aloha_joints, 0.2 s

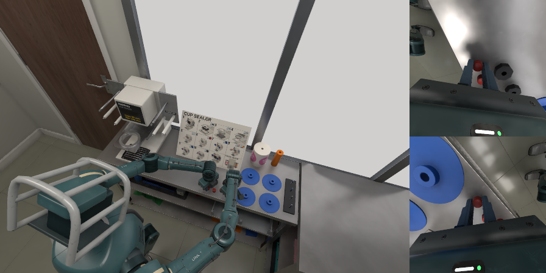R joints 78 9 -89 46 82 -81 -53, 601 -97 -5, 0 0 -100, -100 1 0, 20. L joints 68 4 -72 59 63 -91 -40, 543 10 -5, 0 0 -100, 100 -1 0, 20. Torso joints 342. Base. Camera 152 -351 1077, 45 47 -76, 74 -67 3
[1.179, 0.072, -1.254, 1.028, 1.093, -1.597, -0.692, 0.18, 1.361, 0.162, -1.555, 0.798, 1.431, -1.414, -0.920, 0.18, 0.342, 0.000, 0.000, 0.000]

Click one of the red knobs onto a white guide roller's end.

[1.184, 0.073, -1.251, 1.035, 1.096, -1.605, -0.690, 0.00, 1.367, 0.166, -1.552, 0.807, 1.433, -1.421, -0.915, 0.00, 0.342, 0.000, 0.000, 0.000]
